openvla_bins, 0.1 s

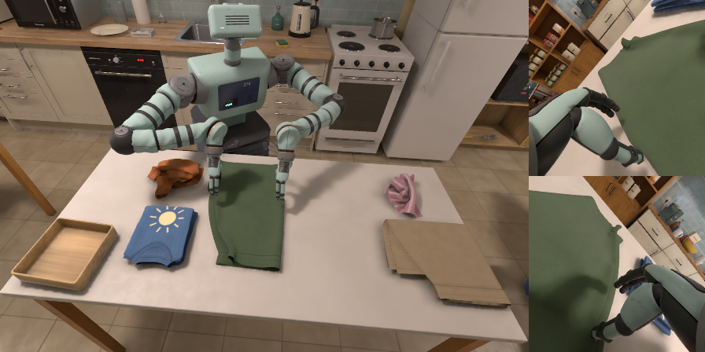R -173 33 1006, -2 72 70, -8 69 -72, 64, tips 13 1 105, 17 78 106, 4 77 105. L 57 50 997, -2 72 70, 8 -69 72, 64, tips 13 -1 105, 18 -78 105, 4 -78 105. Base. Camera 1610, 2 -72 -70

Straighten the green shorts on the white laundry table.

129 133 132 128 128 128 204 128 128 128 128 128 128 128 128 128 127 133 132 128 128 128 203 128 128 128 128 128 128 128 128 128 128 128 128
